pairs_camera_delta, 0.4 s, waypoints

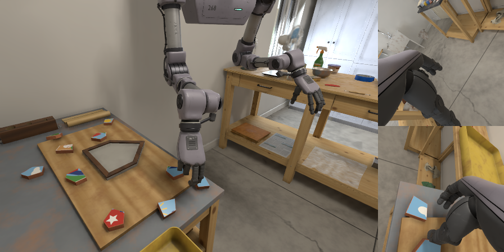R 7 145 632, -18 77 62, 23 64 -73, 54, tips 15 13 124, 24 82 126, 5 81 125, -11 41 66, -27 38 60. L 523 -90 914, 15 84 53, -39 -44 81, 96, tips 15 12 123, 26 -105 124, 5 -106 125, -16 -106 122, -40 -102 103. Base. Camera 485, 3 -89 -46

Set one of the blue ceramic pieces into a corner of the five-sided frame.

R: position x=+32 y=+27 z=+20 rotation rx=-0.9 ry=-2.3 rz=-0.7 grip=+1 thumb thumb_x=+0 thumb_y=+0 thumb_z=+0 index index_x=+0 index_y=+0 index_z=+0 middle middle_x=+0 middle_y=+0 middle_z=+0 ring ring_x=+0 ring_y=+0 ring_z=+0 little little_x=+0 little_y=+0 little_z=+0 | L: position x=+0 y=+0 z=+0 | base forward=+0 left=+0 turn_left=+0.0
